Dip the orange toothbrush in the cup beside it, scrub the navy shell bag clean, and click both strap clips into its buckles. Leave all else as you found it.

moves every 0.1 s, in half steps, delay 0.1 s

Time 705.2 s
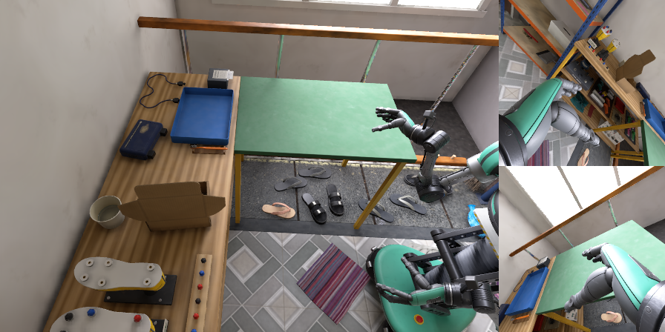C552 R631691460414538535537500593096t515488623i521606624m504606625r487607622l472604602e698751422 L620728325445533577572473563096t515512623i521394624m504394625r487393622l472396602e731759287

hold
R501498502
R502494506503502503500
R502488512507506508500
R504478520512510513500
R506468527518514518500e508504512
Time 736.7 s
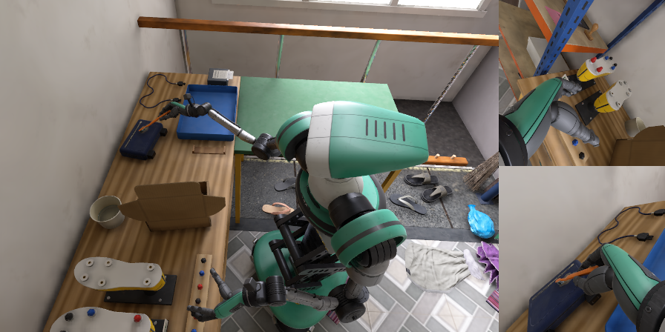C552 R405745511419540457453500588000t517537624i516558626m507544563r490543556l478542551e528748470 L475728310423533555548472583096t515512623i521394624m504394625r487393622l472396602e591759311

R549500529
R545500530
R507500510501500498500
R465500488t497511496i502488496
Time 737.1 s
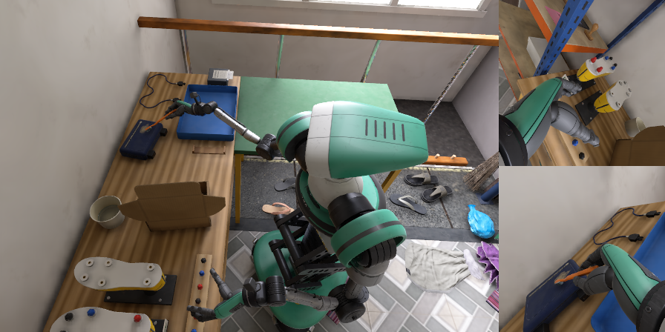C552 R412745516419540457453500588000t517537624i516558625m507545563r490543556l478542551e532748472 L475728310423533555548473583096t515512623i521394624m504394625r487393622l472396602e591759311

R442502476t497509497i502490497
R447504476t497511496i502488496
R489502499t497513496i502487496
R534500523i502487495
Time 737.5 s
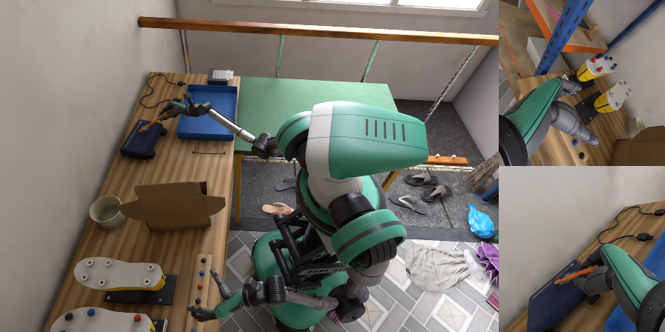C552 R403745513419540457453500588000t517536624i516558626m507545563r490543556l478542551e526746471 L475728310423533555548472583096t515512623i521394624m504394625r487393622l472396602e591759311

R559500537e546506520
R554500534i502487495
R510498512
R462502486
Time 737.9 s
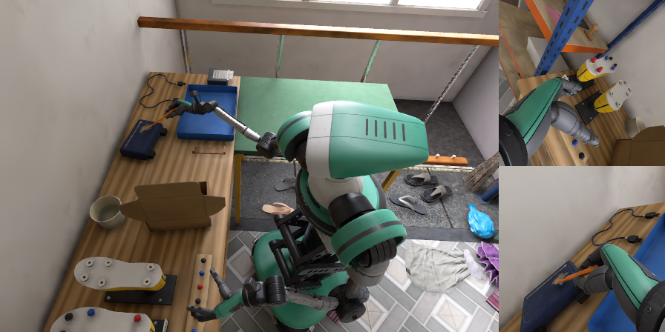C552 R412745518419540457453500588000t517536625i517557625m507545563r490543556l478542551e533747474 L476728310423533555548473583096t515512623i521394624m504394625r487393622l472396602e592759311

R438502473
R442504474
R487502498
R537502524
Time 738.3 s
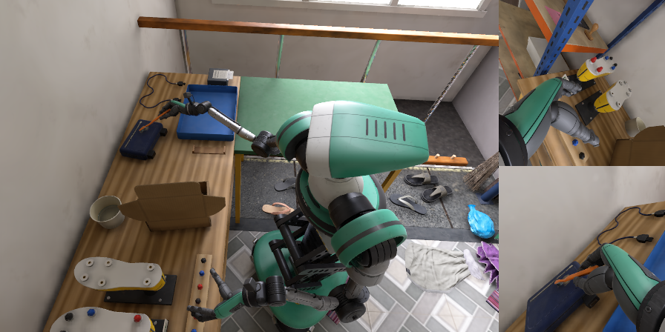C552 R402745514419540457453500588000t517536625i517557625m507545563r490543556l478542551e526745473 L475728310423533555548472583096t515512623i521394624m504394625r487393622l472396602e592759311

R562500538
R557498537
R512500511
R462502484
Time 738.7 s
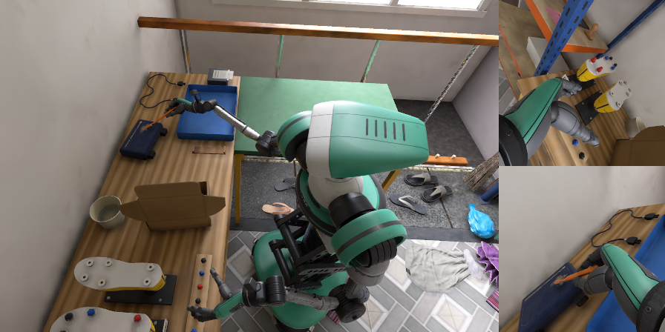C552 R413745521419540457453500588000t517536625i517557625m507545563r490543556l478542551e532746475 L475728310423533555548473583096t515512623i521394624m504394625r487393622l472396602e591759311

R434502470
R438502473
R485502498
R537502524
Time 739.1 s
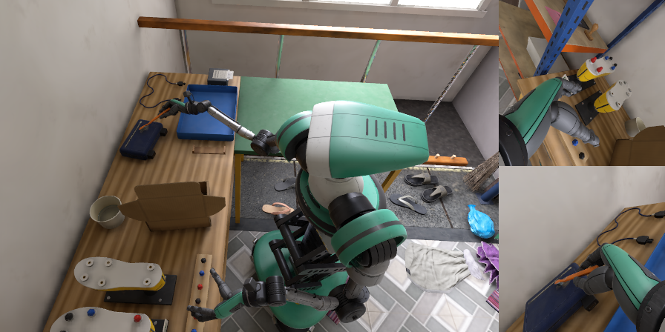C552 R401745516419540457453500588000t516536625i517557625m507545563r490543556l478542551e525744474 L475728310423533555548472583096t515512623i521394624m504394625r487393622l472396602e592759311

R562500540
R562500540
R539500524
R515500508
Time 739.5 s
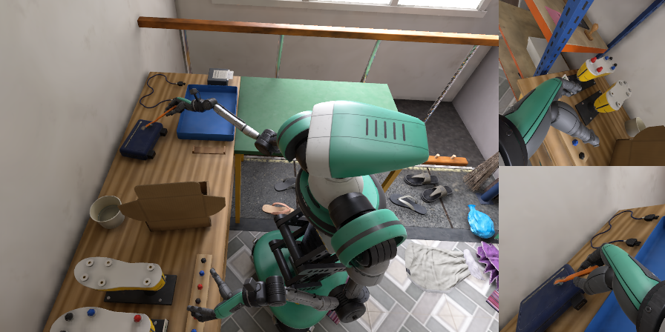C552 R413745523419540457453500588000t516536625i517557625m507545563r490543556l478542551e533746476 L475728310423533555548473583096t515512623i521394624m504394625r487393622l472396602e592759311

Rt496511496i501489496
Rt496510497i501490497
R496502499t496511496
R473502487t497512496i502488496
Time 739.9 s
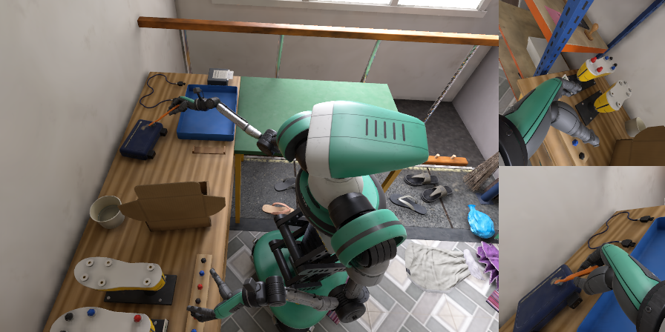C552 R414745523419540457453500588000t516536625i516558625m507545563r490543556l478542551e533746476 L475728310423533555548472583096t515512623i521394624m504394625r487393622l472396602e591759311

R447502476t497514495i502487495
R432504468
R439504472t498513495
R485502498
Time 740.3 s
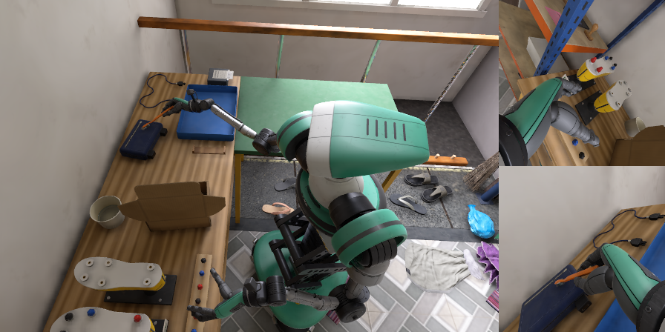C552 R403745518419540457453500588000t515536624i516557625m507545562r490543556l478542551e524743474 L475728310423533555548473583096t515512623i521394624m504394625r487393622l472396602e592759311

R535502525
R562500540
R559500537
R512500513
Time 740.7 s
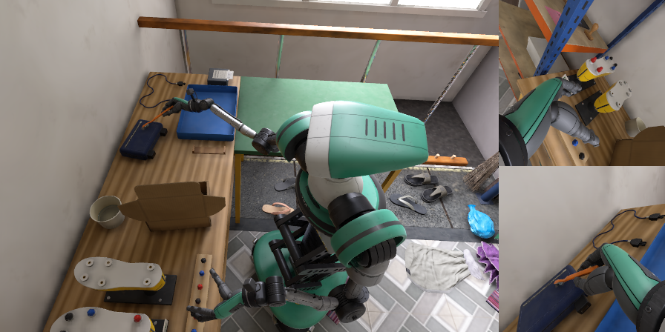C552 R410745523419540457453500588000t516536624i516557625m507545563r490543556l478542551e531744477 L475728310423533555548473583096t515512623i521394624m504394625r487393622l472396602e592759311

R462500484
R437502471
R439504472
R485502498
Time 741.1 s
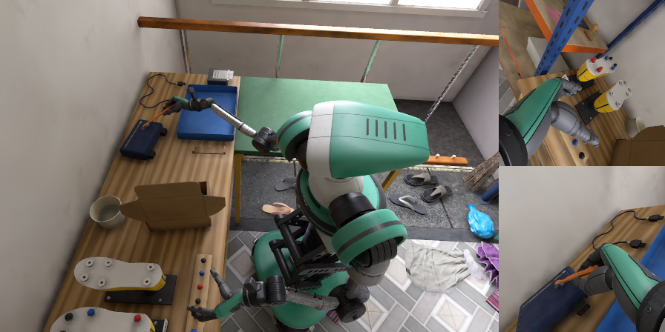C552 R402745520419540457453500588000t515536624i516557625m507545562r490543556l478542551e524742476 L475728310423533555548473583096t515512623i521394624m504394625r487393622l472396602e591759311

R535502525
R562500540
R559498537
R514496511t503503500i500499500
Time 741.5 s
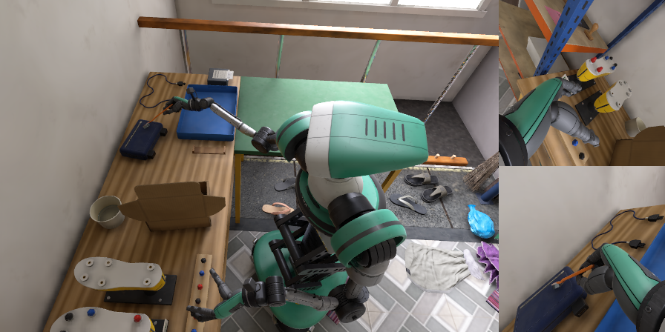C552 R411745526420541457453500588000t512543622i517550623m507545562r490543556l478542551e530743478 L475728310423533555548473583096t515512623i521394624m504394625r487393622l472396602e591759311

R464498484t503494503i499506503m499499512r500497510l501497509
R438500473t503498503i499503503
R442500476t503501502i500500502
R487500498t501502500i500497500
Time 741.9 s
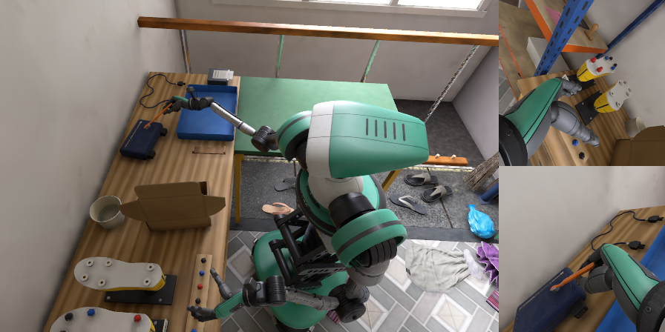C552 R401745522420541457453500588000t515540625i516554626m506544574r490540565l479539559e523740477 L475728310423533555548472584096t515512623i521394624m504394625r487393622l472396602e591759311

R536498523t501507498i501492498m500500499l500501500
R559498537t501511496i502488496m500500497r500500497l500500498
R554498534t502515495i503485494l501500497e539506518
R512500511m500500497r500500497l501500497e512498511
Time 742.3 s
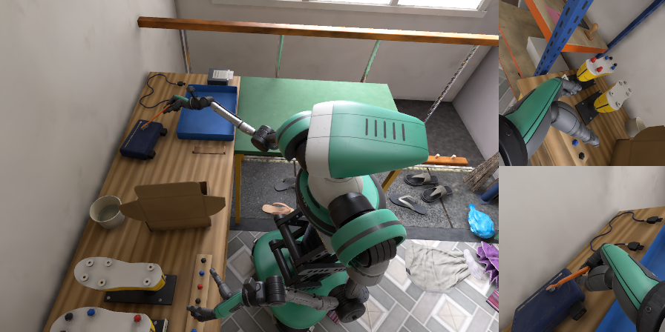C552 R409745527420541457453500588000t515542624i517552626m506544572r490540564l479539558e530742479 L475728310423533555548473583096t515512623i521394624m504394625r487393622l472396602e592759311

R467500487m501500497r500500497l501501497
R444500475m501500497r500500497
R449498478m500500497r500500497l500500498
R489498499m500500497r500500497l500500498
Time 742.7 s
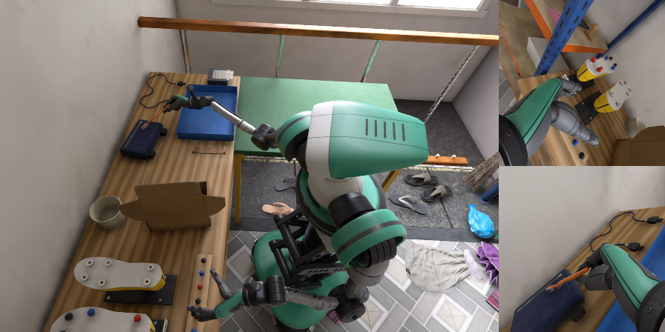C552 R403745525420541457453500588000t513545624i519549625m507544569r490540560l479540555e523739478 L475728310423533555548472584096t515512623i521394624m504394625r487393622l472396602e591759311

R532498522t504511496m500500497l500500498
R552500532m500500497r500501498l500501498
R551498531m500500497
R531498520m500501498r500501499l500501499
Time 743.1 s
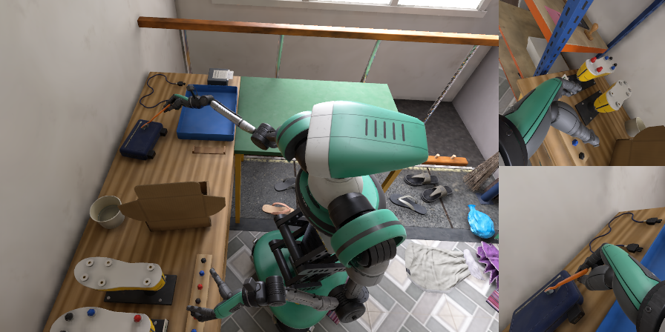C552 R409745529420541457453500588000t510545623i519549625m506544565r490541558l479540552e529741480 L475728310423533555548473583096t515512623i521394624m504394625r487393622l472396602e591759311

R511500507r499501499l500501499
Rm500501499
Rr499501499l500501499
Rr500501499
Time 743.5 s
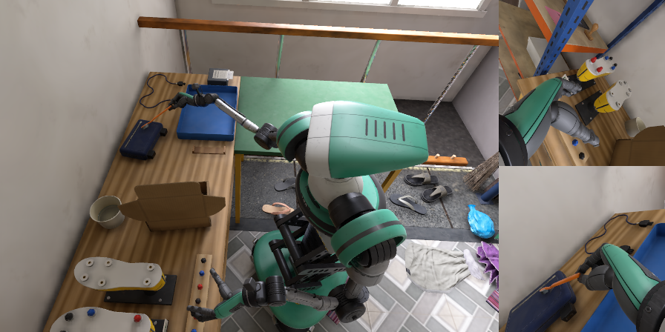C552 R411745531420541457453500588000t510545623i519549625m506545563r490542557l478541551e530741481 L475728310423533555548472583096t515512623i521394624m504394625r487393622l472396602e591759311

hold
R497500497r500501499
R494500493
R491500490r500501500
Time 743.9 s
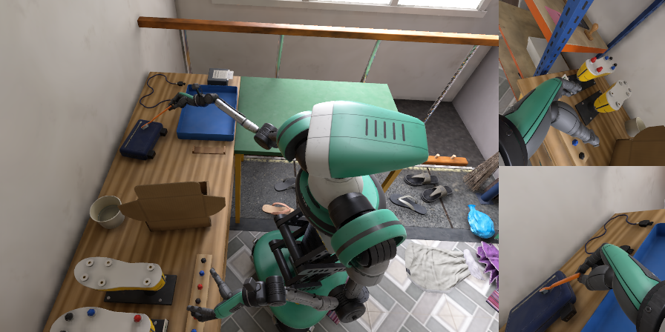C552 R411745530420541457453500588000t510545623i519549625m506545563r490543556l478542551e529741481 L475728310423533555548473583096t515512623i521394624m504394625r487393622l472396602e591759311

R489498491
R489498491
R489498491
R489500491
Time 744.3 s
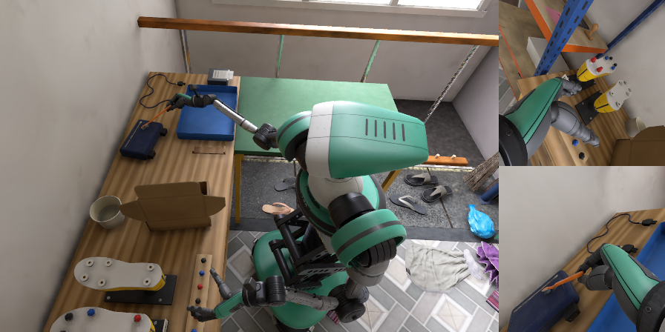C552 R408745528420541457453500588000t510545623i519549625m506545563r490543556l478542551e528741480 L475728310423533555548473583096t515512623i521394624m504394625r487393622l472396602e591759311

R489500491
R491500492
hold
hold
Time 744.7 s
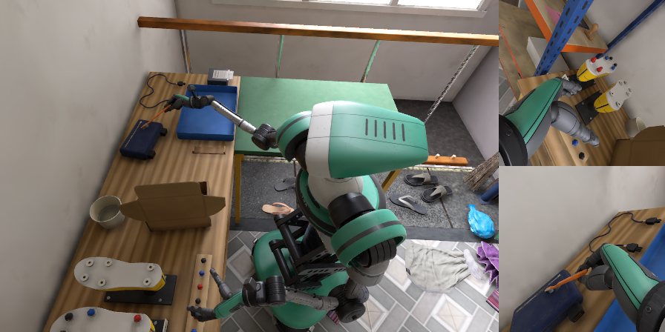C552 R407745527420541457453500588000t510545623i519549625m506545563r490543556l478542551e527741479 L475728310423533555548473583096t515512623i521394624m504394625r487393622l472396602e591759311

hold
hold
hold
hold
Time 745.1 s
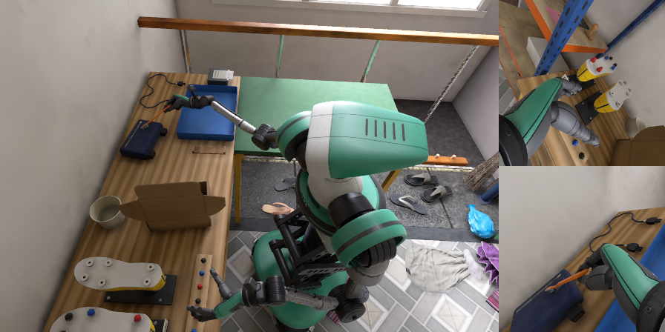C552 R407745527420541457453500588000t510545623i519549625m506545563r490543556l478542551e527741479 L475728310423533555548473583096t515512623i521394624m504394625r487393622l472396602e591759311

hold
R498500499500498500500
R495500497500496500500
R495500497500494500500
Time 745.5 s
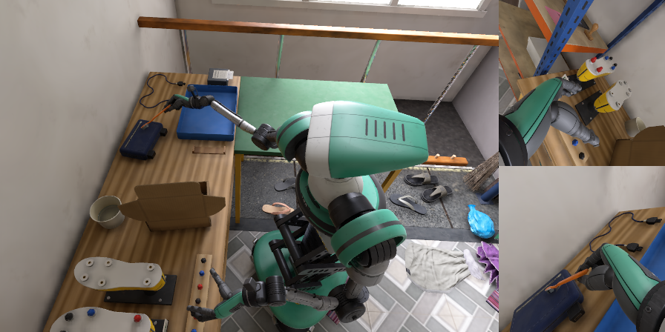C552 R406745526420541456452500588000t510545623i519549625m506545563r490543556l478542551e526740480 L475728310423533555548473583096t515512623i521394624m504394625r487393622l472396602e591759311

R495500497500494500500
R495498497500494500500
R495498497500494500500
R495498497498494501500
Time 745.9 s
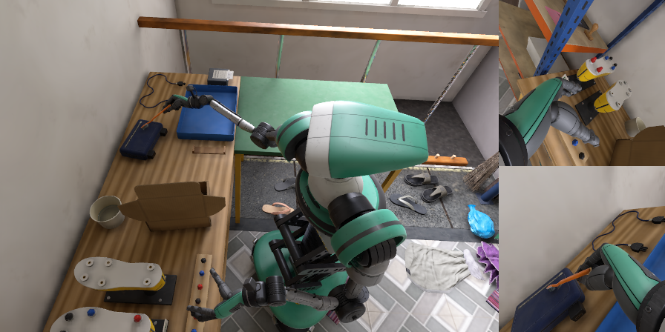C552 R405745526422541453448500585000t510545623i519549625m506545563r490543556l478542551e525738480 L475728310423533555548473583096t515512623i521394624m504394625r487393622l472396602e591759311

R494500495500494500500
R494500495500494500500
R495500497500494500500
R495498497500494500500
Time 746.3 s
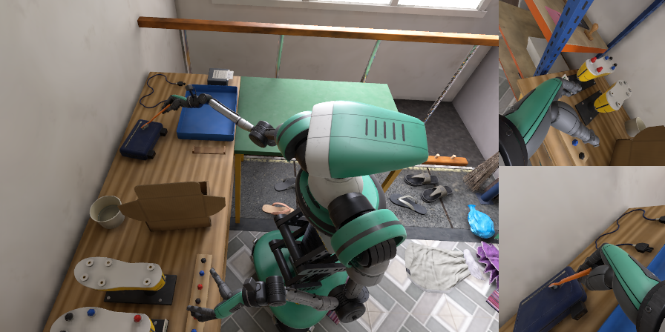C552 R404745525425541449444500583000t510545623i519549625m506545563r490543556l478542551e523737481 L475728310423533555548473583096t515512623i521394624m504394625r487393622l472396602e591759311

R495498497500494500500
R495500497500494500500
R495500497500494500500
R494498495500494500500
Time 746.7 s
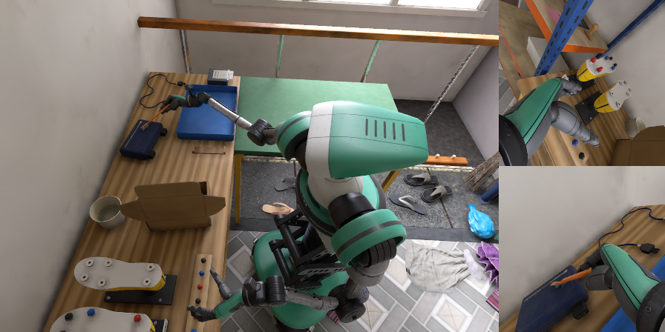C552 R403746524427541446441500580000t510545623i519549625m506545563r490543556l478542551e521735481 L475728310423533555548473583096t515512623i521394624m504394625r487393622l472396602e591759311

R494498495500494500500
R495498497500494500500
R495500497t505507498i499492497
R498500499500498500500t505503499i499496498m500500501
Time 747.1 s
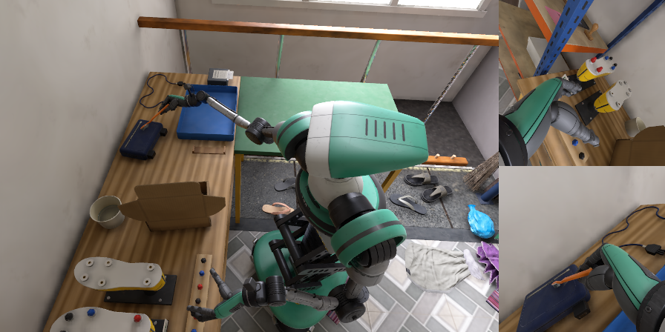C552 R402745523429541443437500578000t510545623i518550625m506545563r490543556l478542551e519733482 L475728310423533555548473583096t515512623i521394624m504394625r487393622l472396602e591759311

Rm500499502r500499501l501499501
R500498500t506506498i501493497r500499502l501499502
Rt506509497i501492497m500500501r500500501l500500501
Rt506510497i501490497m500501499r500501500
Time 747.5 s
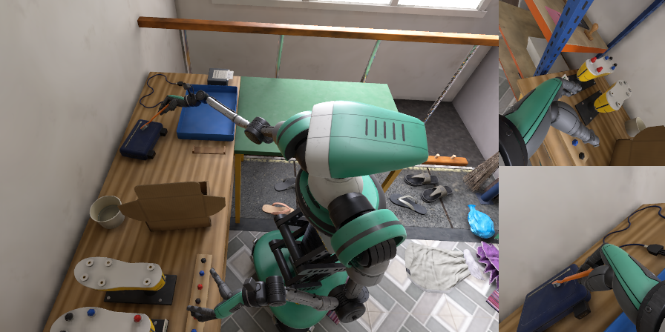C552 R402745523429541442437500577000t510543624i517550625m506544564r490542557l479541552e519733482 L475728310423533555548473583096t515512623i521394624m504394625r487393622l472396602e591759311

Rt506511497i502489496r500501499l500501499
Rt506512496i502487495r500500499
R499500498500502500500i502488495
R499500498500504500500
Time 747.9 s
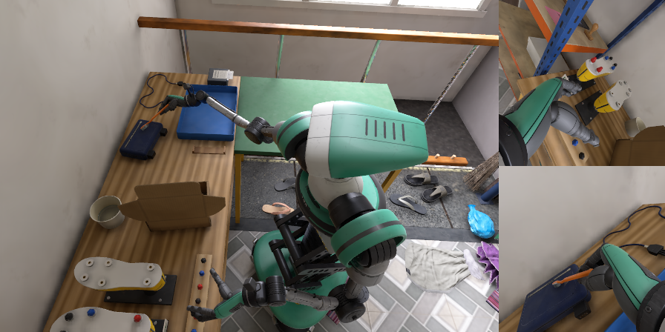C552 R401745523429541442437500578000t509544623i517549625m506545563r490543557l478542551e519733482 L475728310423533555548473583096t515512623i521394624m504394625r487393622l472396602e591759311

R499500496500506500500
R499498496500508500500
R499498496502508499500
R499498496502506499500m500500499
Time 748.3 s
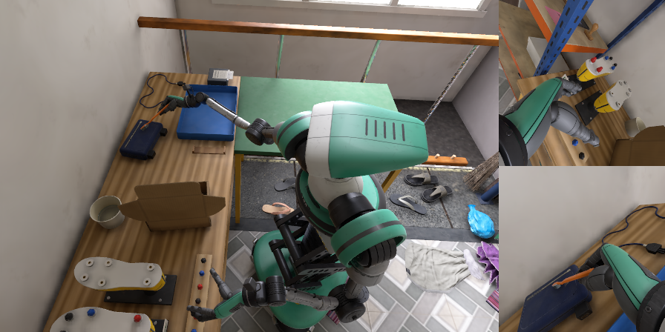C552 R401745522427541446441500581000t509544623i518549625m506545563r490543556l478542551e521735481 L475728310423533555548473583096t515512623i521394624m504394625r487393622l472396602e591759311

R499498498503504495500
R500498500506502492500
R500498500507500489500
R500498500507500489500r499500499
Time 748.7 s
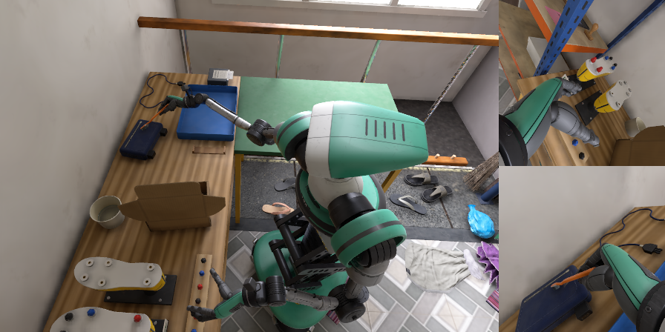C552 R401745522427546449443500582000t509544623i518549625m506545562r490543556l478542551e521735482 L475728310423533555548473583096t515512623i521394624m504394625r487393622l472396602e591759311

R500496500507500489500
R500496500507500489500
R500496500507500489500
R500496500506500492500
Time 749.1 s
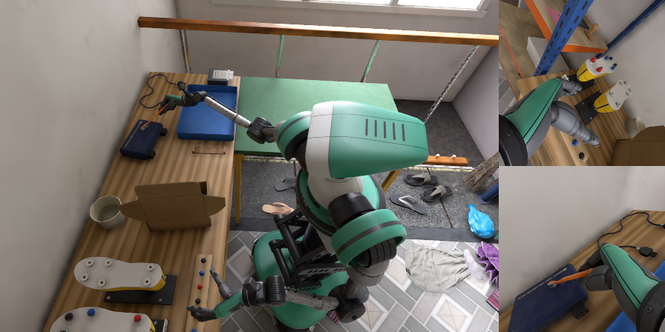C552 R401745522431555452443500582000t509544623i518549625m506545562r489543556l478542551e521733483 L475728310423533555548473583096t515512623i521394624m504394625r487393622l472396602e591759311

R500498500505500494500
hold
hold
Rt507508498i501493497m500500499r500501499l500500499
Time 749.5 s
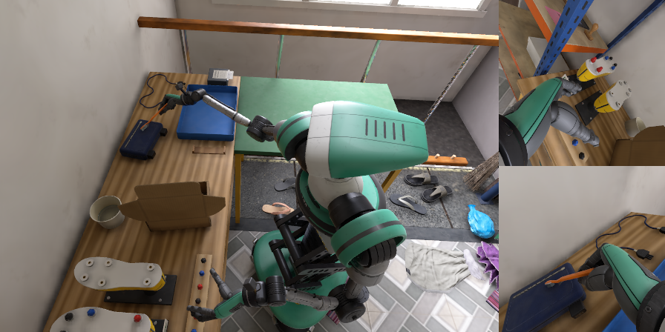C552 R401745522433557453443500582000t509544623i518549625m506545562r489543556l478542551e521732484 L475728310423533555548473583096t515512623i521394624m504394625r487393622l472396602e591759311

Rt506504499i501497499m500500501r500501500l501500500
Rt505492500i499508501m500499505r500499504l501498503
Rt504482500i498518501m500499508r500497509l501498505
Rt504481501i499520501r500498506l501498505
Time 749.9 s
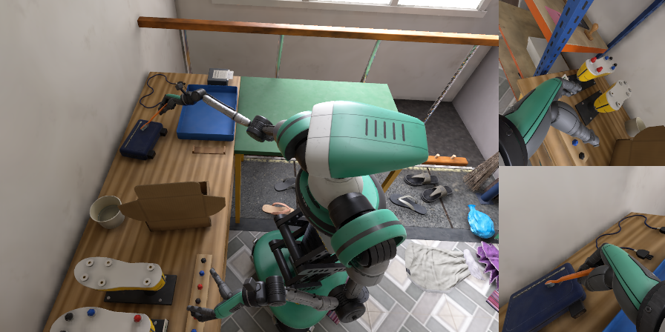C552 R401745522433557453443500582000t512540623i517553625m506544565r490542558l478541553e521732484 L475728310423533555548473583096t515512623i521394624m504394625r487393622l472396602e591759311

Ri499514500m500501505l500499503
Rm500500502r500500502
Rm500499504l500500502
Ri499500500r500500502
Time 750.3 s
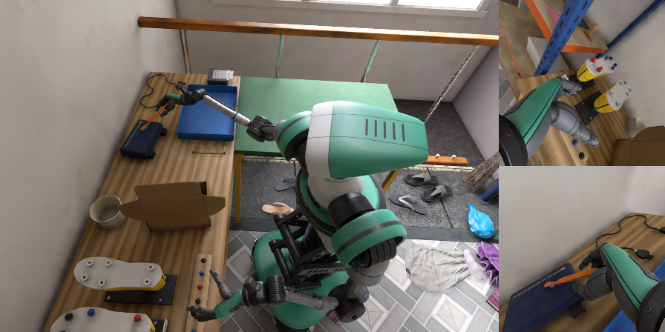C552 R401745522433557453443500582018t514524624i516570626m507544571r490541564l478539557e521732484 L475728310423533555548473583096t515512623i521394624m504394625r487393622l472396602e591759311

Rm500500502r500500502
Rt501501500m500500501l501500502
R499498498500496500500
R501498498498490501500
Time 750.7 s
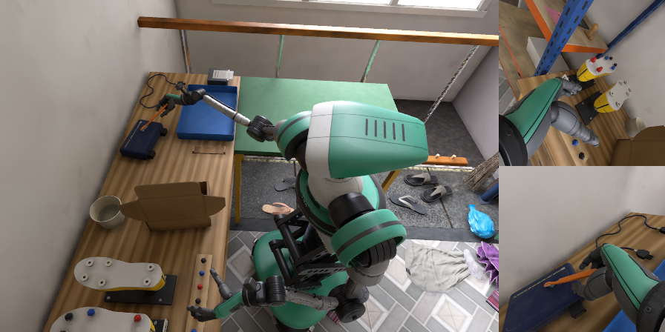C552 R401745522433557453443500582018t515524624i515570626m507544574r490541566l479539559e521732484 L475728310423533555548473583096t515512623i521394624m504394625r487393622l472396602e591759311

R501498498498488501500
R501498498499488502500
R501498496497490505500
R499496498493494506500
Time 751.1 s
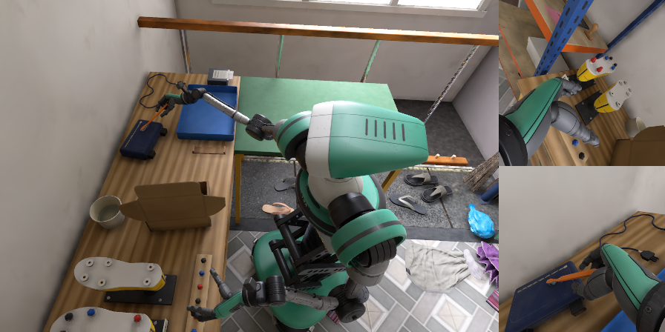C552 R401745521436556447436500577017t515524624i515570626m507543574r490541566l479539560e519731484 L475728310423533555548473583096t515512623i521394624m504394625r487393622l472396602e591759311

R499494498492496509500
R499492496492498509500
R497494497492500509500
R497492497491500511500
